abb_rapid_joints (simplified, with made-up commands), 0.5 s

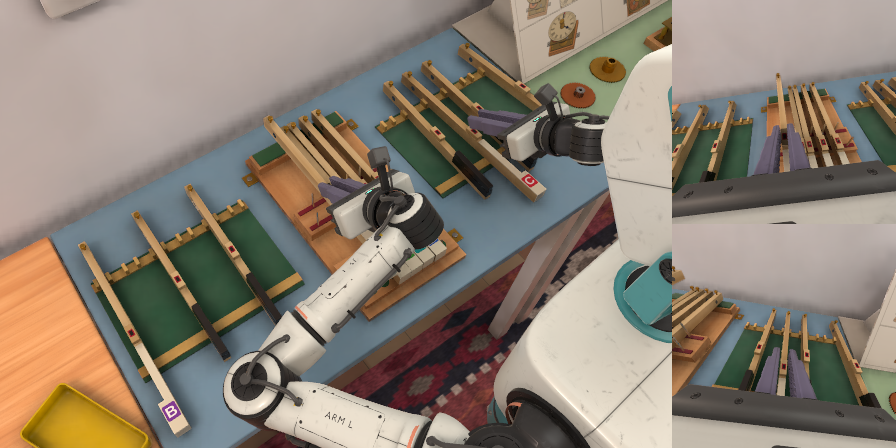R joints 36 67 -50 135 17 -71 -111, 520 -278 951, 83 -3 -55, -4 -100 0, 16. L joints 68 28 -72 119 24 -93 -107, 556 63 991, 79 -6 -61, -7 -100 0, 13. Torso joints 355. Base. Camera 72 448 1870, 41 -33 -85, -63 -78 0
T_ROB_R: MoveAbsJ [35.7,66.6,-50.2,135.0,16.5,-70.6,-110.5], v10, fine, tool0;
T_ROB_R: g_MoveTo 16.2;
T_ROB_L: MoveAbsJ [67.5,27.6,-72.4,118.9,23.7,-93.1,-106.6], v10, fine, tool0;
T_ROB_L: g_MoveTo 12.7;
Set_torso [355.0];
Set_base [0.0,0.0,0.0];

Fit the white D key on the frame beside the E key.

T_ROB_R: MoveAbsJ [34.8,66.5,-50.8,134.5,15.0,-69.7,-109.9], v20, fine, tool0;
T_ROB_R: g_MoveTo 29.2;
T_ROB_L: MoveAbsJ [67.1,27.6,-72.8,118.8,23.1,-92.6,-106.4], v10, fine, tool0;
T_ROB_L: g_MoveTo 0.0;
Set_base [-0.3,-0.1,0.0];
